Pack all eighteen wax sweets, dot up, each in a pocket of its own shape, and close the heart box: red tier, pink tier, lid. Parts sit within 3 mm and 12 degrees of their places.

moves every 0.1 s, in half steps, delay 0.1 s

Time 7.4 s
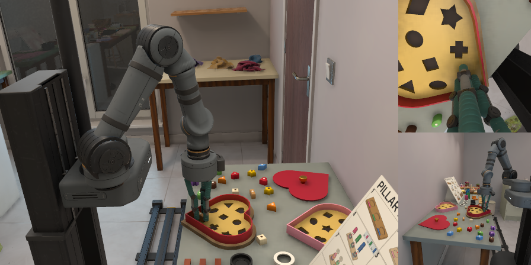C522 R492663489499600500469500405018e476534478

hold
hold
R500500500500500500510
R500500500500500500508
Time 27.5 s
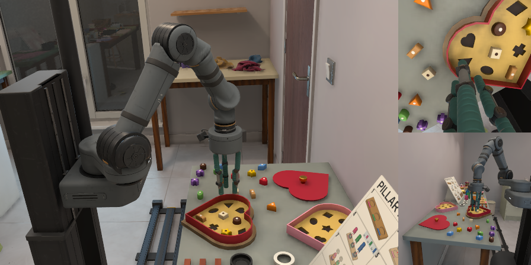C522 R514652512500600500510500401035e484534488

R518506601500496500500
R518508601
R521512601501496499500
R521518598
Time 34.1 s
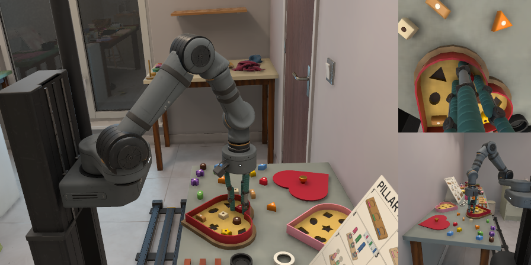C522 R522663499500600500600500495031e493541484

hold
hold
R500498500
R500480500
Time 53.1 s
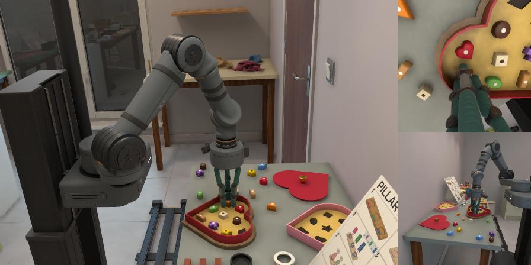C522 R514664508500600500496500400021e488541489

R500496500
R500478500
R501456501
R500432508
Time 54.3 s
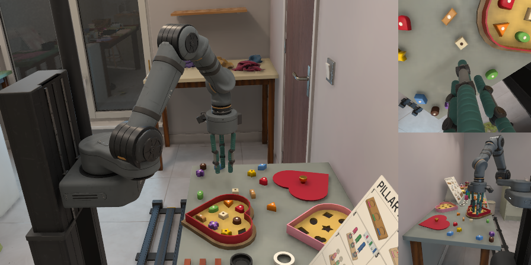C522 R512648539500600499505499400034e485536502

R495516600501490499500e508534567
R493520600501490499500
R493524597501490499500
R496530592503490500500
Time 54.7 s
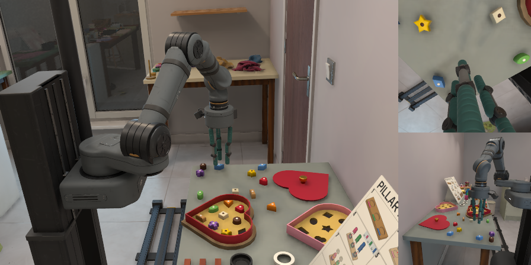C522 R511653563500600499514499401034e488545522

R496536583503492500500
R498538559501494499500
R499536534
R501522513
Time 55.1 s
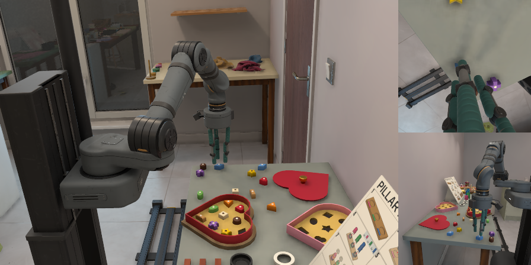C522 R510660577500600499519499402034e489552533

R500506503
hold
hold
R501514499500498500500
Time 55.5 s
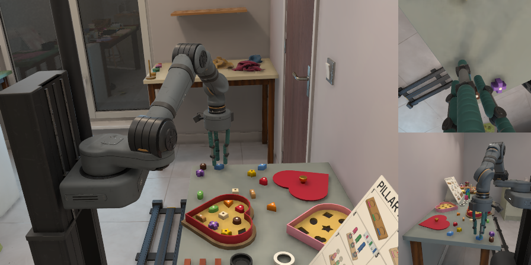C522 R510662577500600500519500402034e490554534

R501524499
R500522500
R500512500500500500487
hold
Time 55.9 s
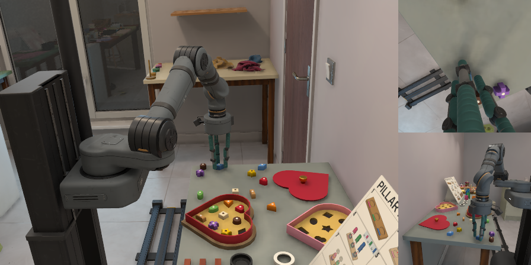C522 R510666577500600499519499402034e490556536

R500502500
R500500500500498500500
R501498499
R500478492500498500500
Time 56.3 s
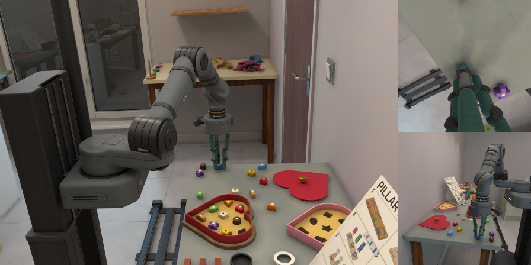C522 R510666577500600499520499402024e490556536

R502460476500494500496
R506458442500486500500
R510464411500478500500
R510474394501476501500
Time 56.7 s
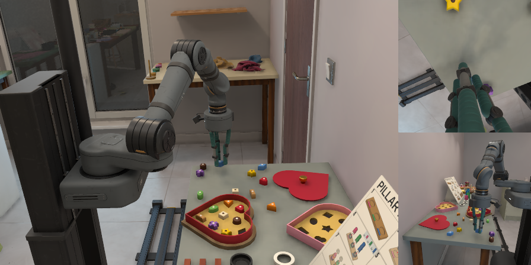C522 R511658568501600500528500404024e489551529

R512480390499474501500
R512486390499474501500
R512488390499474501500
R512490390499474501500
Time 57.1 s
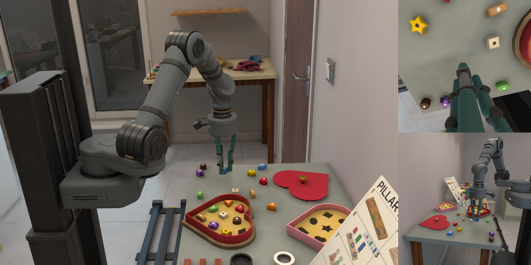C522 R514654541500600501548501412024e488540507

R512492390497474500500
R511494389497474500500
R512496387497474500500
R515498387500474500500
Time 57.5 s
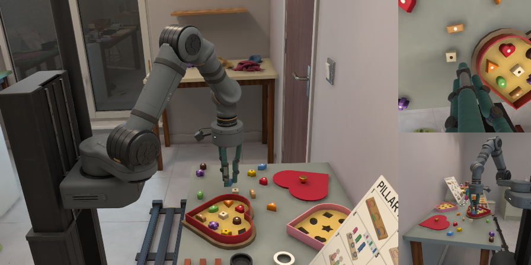C522 R516653520500600500563500422024e487536495

R513500389499474501500
R511500389497474500500e492498433
R512502390499474499500
R511506391500474500500
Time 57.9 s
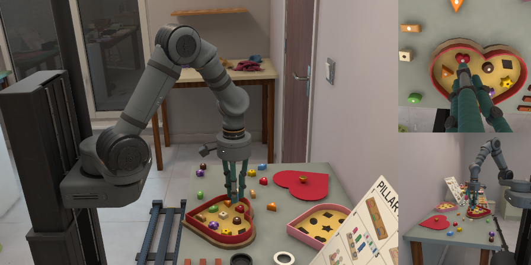C522 R519653492500600501579500438024e485534476

R512512396499476501500
R510518417497482500500
R506518445499490499500
R502510473
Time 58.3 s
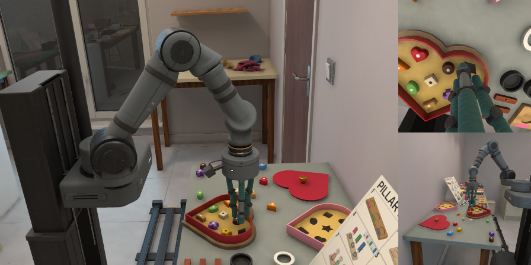C522 R520656474500600501586501449024e486535466

R502504493
hold
hold
hold
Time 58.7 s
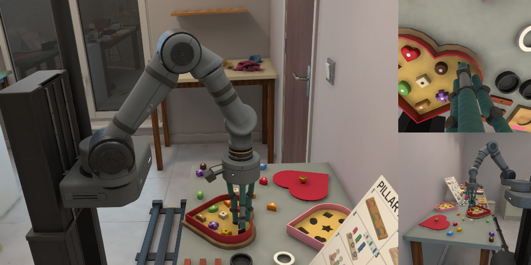C522 R521657473500600500586500449024e487535465

hold
R500510500
R500520500500502500500
R501524499
R501522499
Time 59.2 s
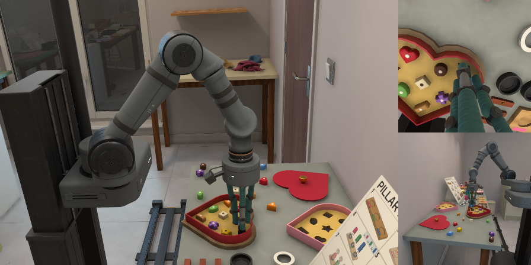C522 R521659473500600500586500449024e489537466

R501520499
R500518500
R500510500
hold
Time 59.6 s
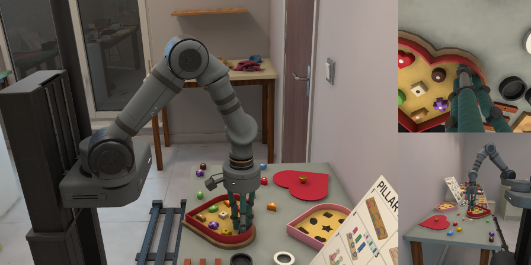C522 R521664473500600500586500449024e491540466

hold
R500500500500500500510
R499500501500500500505
hold
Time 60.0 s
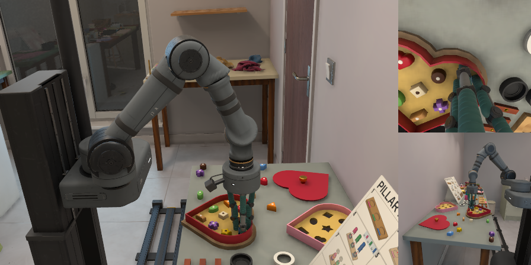C522 R521664473500600500586500449025e491540466

hold
R500488500
R500464500
R503438500
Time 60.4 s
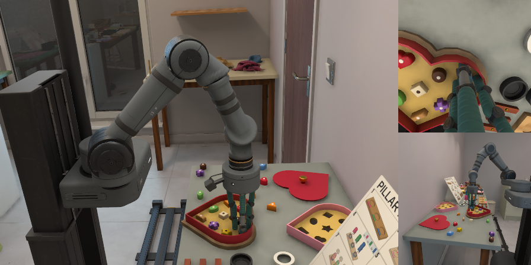C522 R521661473500600500586500449029e489537466

R507414502
R532422508499506501500
R570456519499514501500
R600486527499520501494
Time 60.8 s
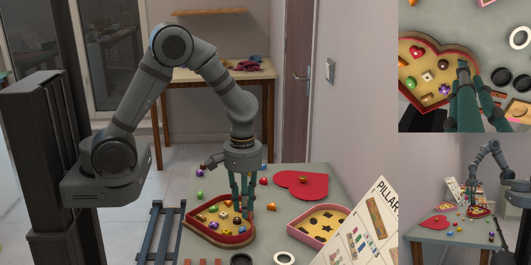C522 R525645474501600500584500446029e486532466

R609504529500520500500
R607512529500520500500
R604518526500520500500e580556524
R602530527500520497500
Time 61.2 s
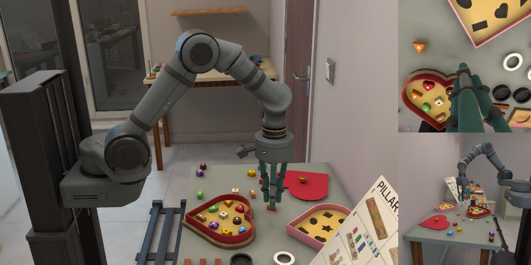C522 R546646479499600500576501435023e499538470

R595540523500520497500
R576544519500516497500
R551546513500510497500
R525534506499506496500
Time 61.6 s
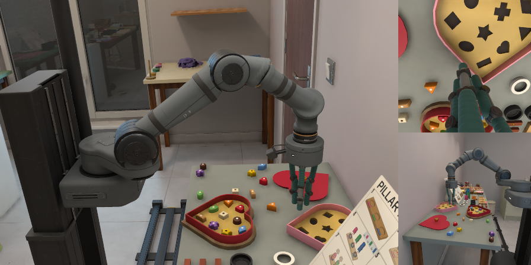C522 R566653485498600500566501425023e516552476

R510516502
hold
hold
hold
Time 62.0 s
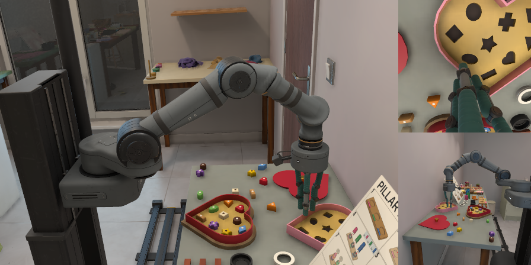C522 R569658486500600500564500423023e519555477

R499520499
R499536499
R500534497
R501520499500500500477
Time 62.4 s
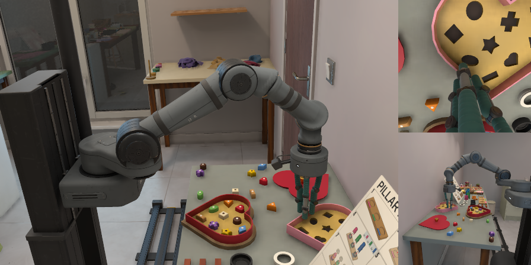C522 R569663485500600500564500423023e520558477

R500508500
R500502500500498500500
hold
hold
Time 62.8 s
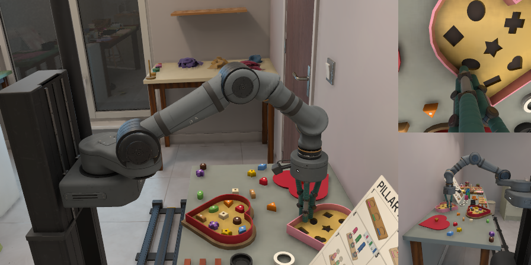C522 R569665485500600500565500424009e521559477

hold
R499496501500498500500
R493476501
R481454504
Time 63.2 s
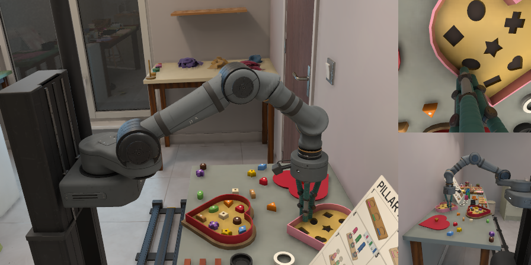C522 R569664485499600500566500425008e520558477

R449446513
R416452521
R400462525
R394472528
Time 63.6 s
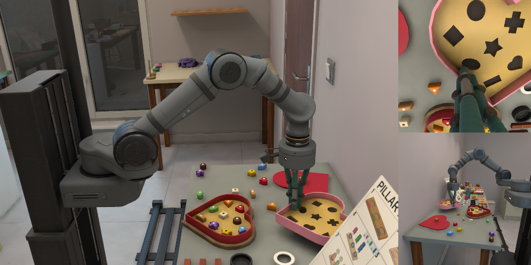C522 R556654489501600500566499425008e506544477

R392480528500498503500
R390484526e425460502
R389488528e425468502
R389490528
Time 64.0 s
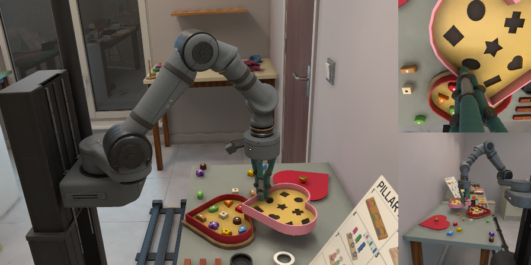C522 R532649494501600500567499425008e490535478

R389494528
R392500528
R397506525
R412510523
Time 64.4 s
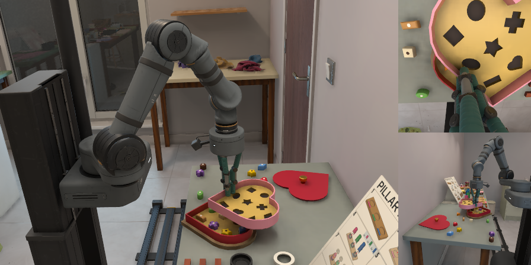C522 R508649500501600500567499425008e476529479

R439514516
R467516509
R487512504500498500500
R496502501500498500500
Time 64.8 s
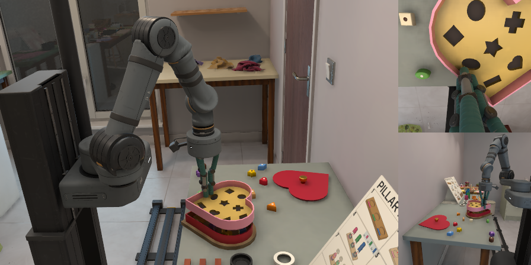C522 R496652503500600500567500425008e472529482

hold
hold
R503508500499500499500
R501516499
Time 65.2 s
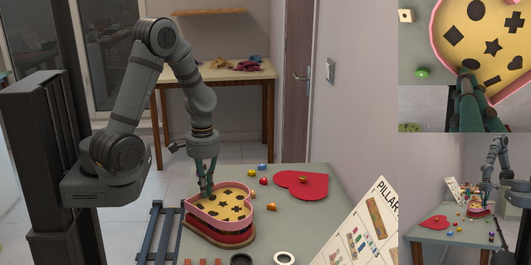C522 R496652503500600500567500426008e473530482

R499516499
R500512500499500499500
R500510500
R500508500
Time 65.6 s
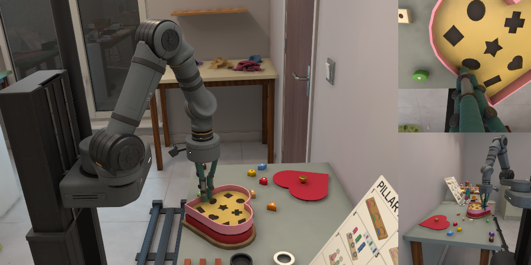C522 R496656503500600500567500426008e475531484

R500504500
hold
hold
R501502499500500500514
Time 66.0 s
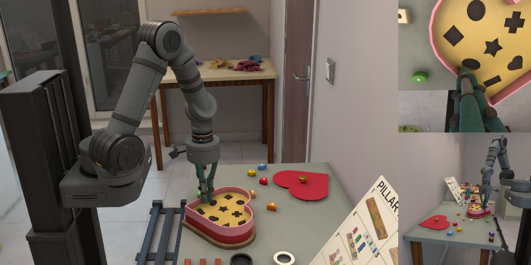C522 R496657503500600500567500426008e475532484

hold
hold
R500500500
hold
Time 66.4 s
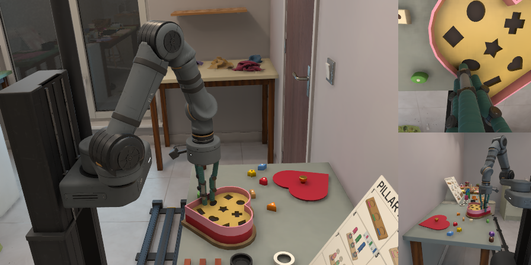C522 R496657503500600500567500426022e475532484

hold
R500486500
R500464500
R498444510
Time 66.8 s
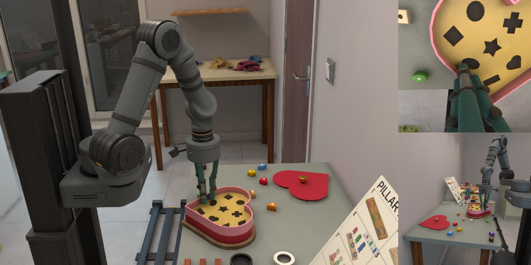C522 R496653503500600500567500426022e473530482

R496430525
R495442554499496501500
R493474586499494501500
R491500604499494501515
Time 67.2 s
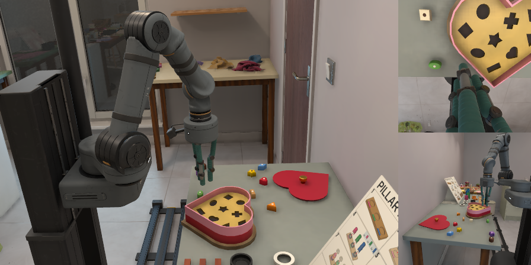C522 R495642514500600500569500427022e470526484

R489512609500496500500
R488516607503496500500e516526573
R490520606503494500500e515532574
R490526606503494500500e516538581
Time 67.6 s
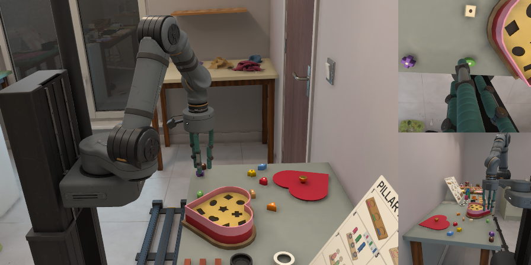C522 R493645535500600499571500430037e473530496

R491532604501494499500e512538580
R491540599501494499500
R493548592503494500500
R493552572
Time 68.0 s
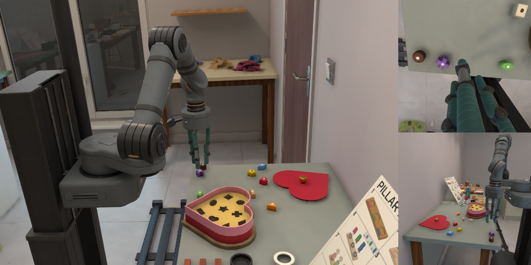C522 R491652558500600499574499433037e476539515

R497550544503498500500
R499536520
R501516507
hold
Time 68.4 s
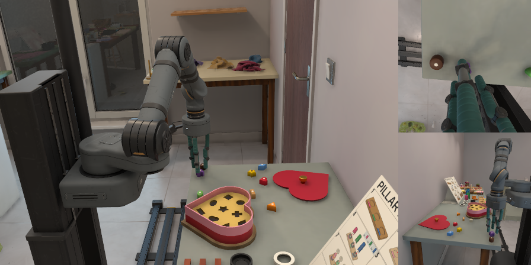C522 R491662566500600499575500434037e478547526

hold
hold
R499514499
R499524499
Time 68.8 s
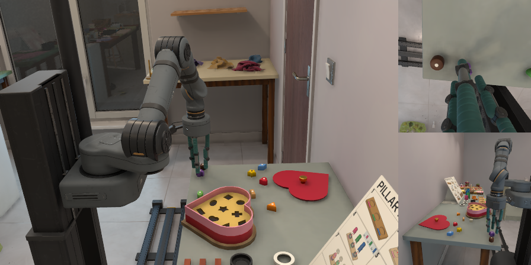C522 R491663566500600500575500434037e478548527

R500522500
R501514501500500500486
hold
hold
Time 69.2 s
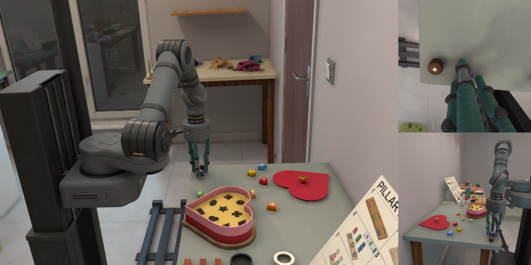C522 R491666566500600500575500434036e479550528

hold
R500496497500502500500
R500478494500504500500
R503458489500506500496
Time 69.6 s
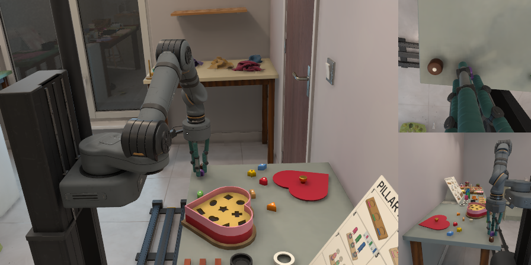C522 R491664566500600500574500433026e478548527

R512450466500518500500
R522450438500530500500
R527458420500534500500
R528466416499536501500
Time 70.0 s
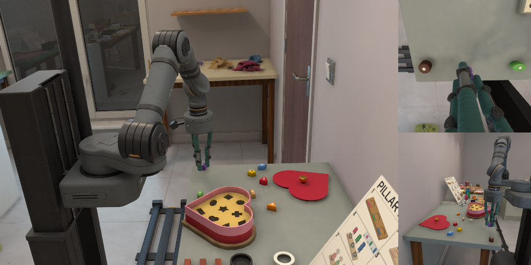C522 R495654554500600501560500420026e478540514

R530474415499536501500
R531480413497536500500
R530482412497536500500
R530484412499536501500
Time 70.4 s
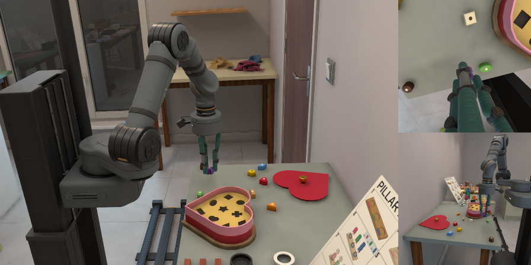C522 R501648535500600500536500407026e478534499

R531488410500536500500
R530490412499534499500
R531492410497536500500e495496445
R533494412499536501500
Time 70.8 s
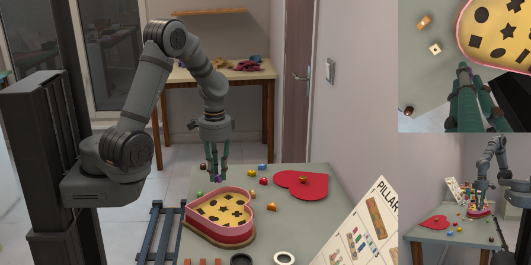C522 R507646518500600501513501401026e478531489

R531496410500536500500
R531498410499536499500
R530504412499534499500
R528510416499532499500
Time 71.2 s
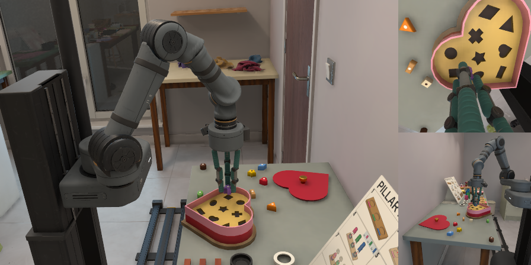C522 R514646496500600501482501402026e478531475

R522516433497524500500
R516520455497514500500
R509514480499506499500
hold
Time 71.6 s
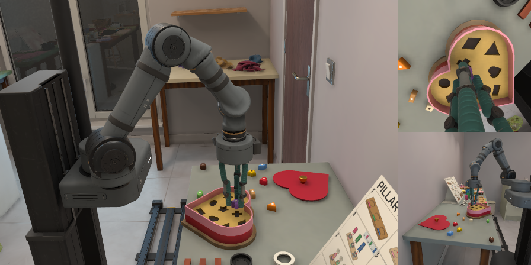C522 R518649485500600500470500405026e480532471

hold
hold
hold
hold
R500510500
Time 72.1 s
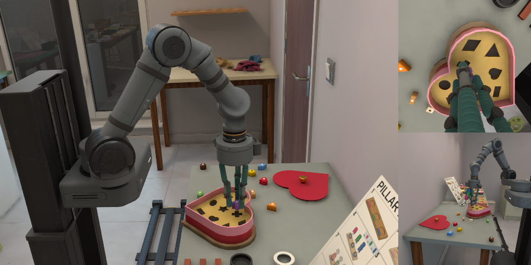C522 R518649485500600500469500405026e480533471

R500520500500502500500
R500524500
R500524500
R499520499
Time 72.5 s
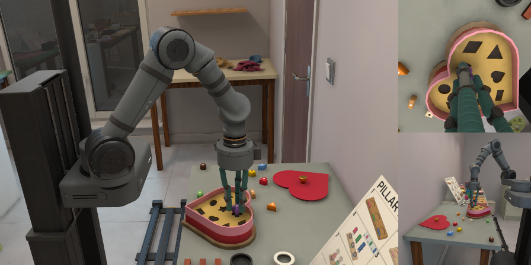C522 R518654485500600500468500405026e483535472

R500518500
R500510500
hold
hold
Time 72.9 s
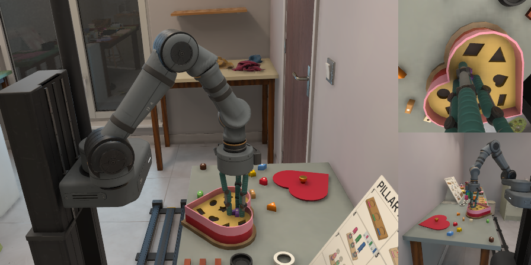C522 R518656485500600500468500405026e484536472

R500500500500500500510
R500500500500500500508
hold
hold
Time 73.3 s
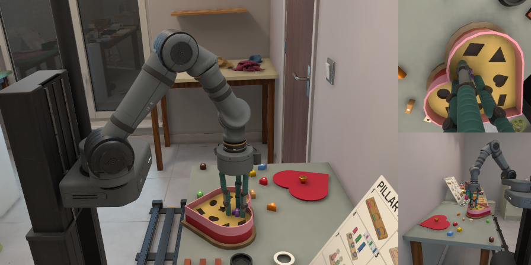C522 R518656485500600500468500405034e484536472

R500488500
R500466500
R508454517500494500500
R521456546500484500500
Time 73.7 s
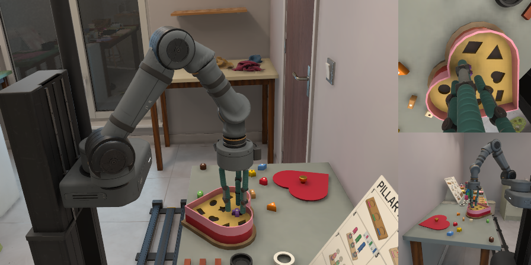C522 R518652485500600500469500405034e482534471

R536470573500474500500
R544488591499468501500
R547502593499466501500
R547508593500464500500
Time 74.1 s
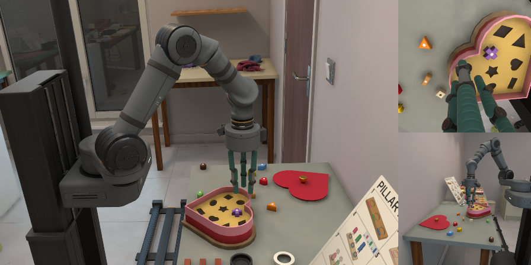C522 R526646502500600500489500401034e486534479

R544512593501466499500e543536561
R544516593501466499500
R544520591501466499500
R545524592501466499500
